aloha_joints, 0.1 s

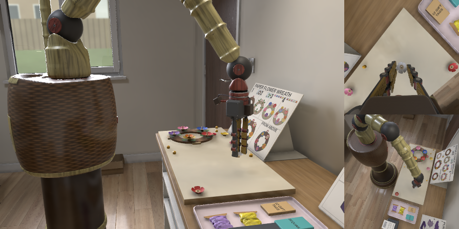R joints 39 44 34 69 0 32 22, 537 -410 101, 1 -1 -100, -87 -49 0, 32. Torso joints 406. Base. Camera -34 -1180 445, 38 90 -22, 92 -39 -2
[0.680, 0.760, 0.599, 1.204, -0.005, 0.560, 0.378, 0.24, 0.406, 0.000, 0.000, 0.000]

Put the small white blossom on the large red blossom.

[0.607, 0.720, 0.625, 1.254, 0.004, 0.532, 0.437, 0.24, 0.406, 0.000, 0.000, 0.000]
